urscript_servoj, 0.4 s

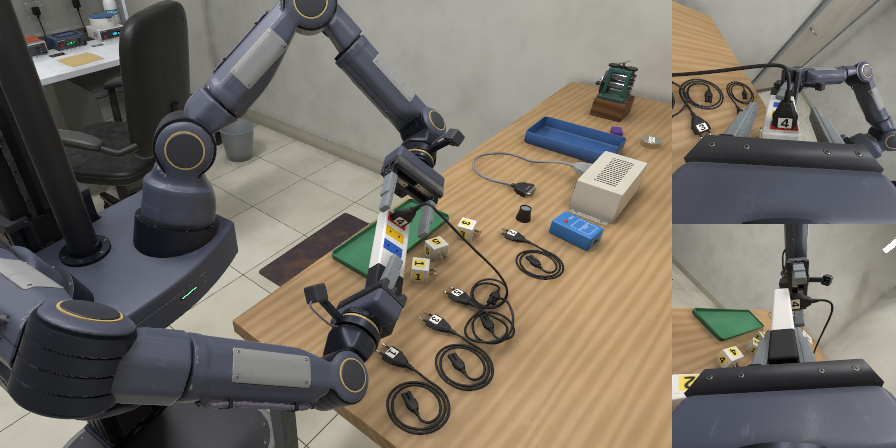R joints -1 82 30 69 56 57 -2, 490 226 172, -22 97 7, 66 10 74, 28. L joints 49 34 12 92 48 78 88, 474 308 219, 34 -90 -28, -64 -44 63, 76. Torso joints 513. Camera 778 -319 701, -47 66 -58, 82 58 -1
servoj([-0.0132, 1.4390, 0.5299, 1.2064, 0.9759, 0.9874, -0.0419]) # right
rq_move(191) # right
servoj([0.8497, 0.5906, 0.2024, 1.5987, 0.8367, 1.3629, 1.5390]) # left
rq_move(78) # left
set_torso([0.513])

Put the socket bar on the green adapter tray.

servoj([-0.0126, 1.4399, 0.5308, 1.2060, 0.9765, 0.9890, -0.0430]) # right
rq_move(255) # right
servoj([0.7089, 0.5875, 0.1449, 1.4842, 0.6046, 1.4125, 1.7110]) # left
